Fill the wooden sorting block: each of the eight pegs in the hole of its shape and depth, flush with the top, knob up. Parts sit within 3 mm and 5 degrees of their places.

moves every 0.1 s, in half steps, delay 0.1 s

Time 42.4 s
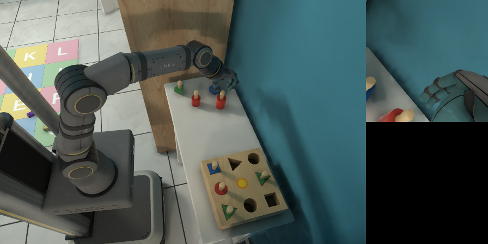C557 R529650388500600500595500531032t513517604i520561605m506562605e441590334

R502502499500500500500
R500500497
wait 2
R500518497t500506500i500495500m500495500
R499534498t500511500i500489500m500489500
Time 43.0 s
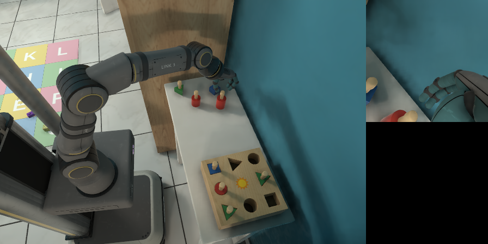C557 R529651388500600500595500531032t513517604i520561605m506562605e441590334

R499538498t500512500i500489500m500488500
R500528500t500501500i500499500m500499500
Rt500505499i499498499m500498499
R502506499t500503500i500496500m500496500
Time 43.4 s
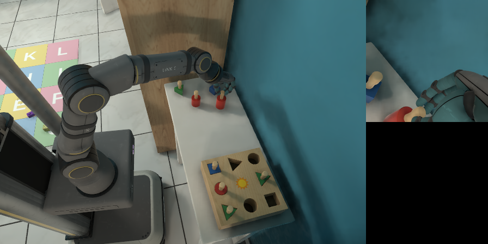C557 R529656388500600500595500531013t513527604i520552605m506552605e442591335

Rt500503500i500496500m500495500
Rt500499500i500500501m500498500
Rt501504498i499500499
Rt501509497i499498499m499498498
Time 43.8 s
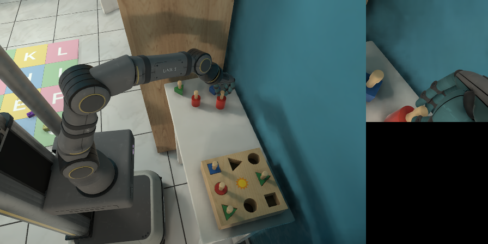C557 R529657388500600500595500531011t513527605i520551606m506550606e442591335

hold
Ri500497499
R500490497i500496499m500497499
R501476492499502498500
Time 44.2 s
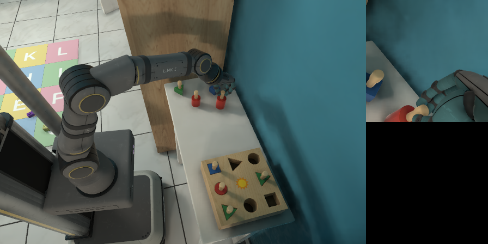C557 R529657388500600500595500531010t513529604i520552605m505551605e442591335

R504460469499504498500
R508450434500508500500t500507498i499495498
R511448402500510500500m500496498
R511452379500510500500t500508498
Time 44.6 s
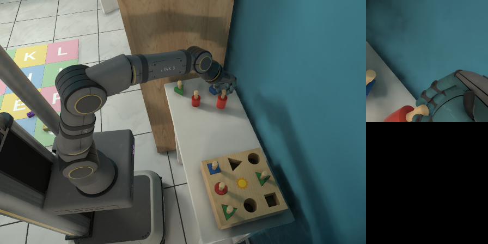C557 R530653386500600500595500530009t513529604i520551605m505551605e440590333

R513458368500510500500
R514464362500512500500m500496499
R514466359500512500500t501509497
R514470359500512500500t501510497
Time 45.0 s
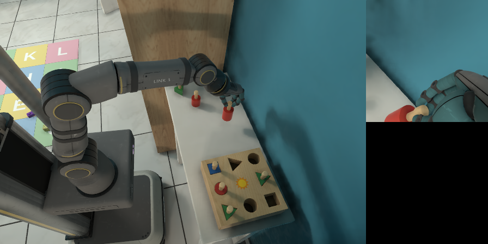C557 R532645364500600500597500524009t513529604i520550605m505550605e435587327

R514472359500512500500i499495499m500495498
R514472359500512500500
R514474359500512500500
R513476358500512500500
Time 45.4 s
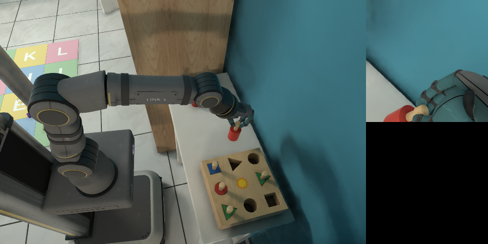C557 R535641341500600500599499517009t513530604i520551605m506551605e432586324

R514480356500512500500
R514482356500512500500
R516486358500512500500
R514492359500512500500
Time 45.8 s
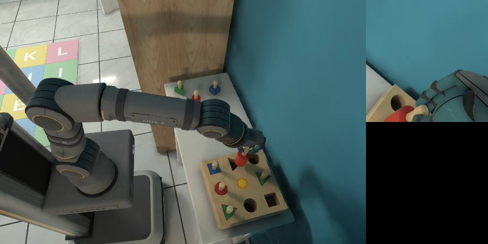C557 R537637321501600500599499511009t513530604i520551605m506551605e433587321

R512500370499510498500
R512510386499510498500
R509518416499510498500
R506524448500508500500
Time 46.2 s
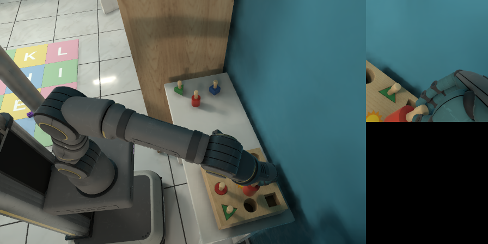C557 R539636297501600500600499504009t513530604i520551605m506551605e438589317

R502522476500506500500
hold
R500506497
hold
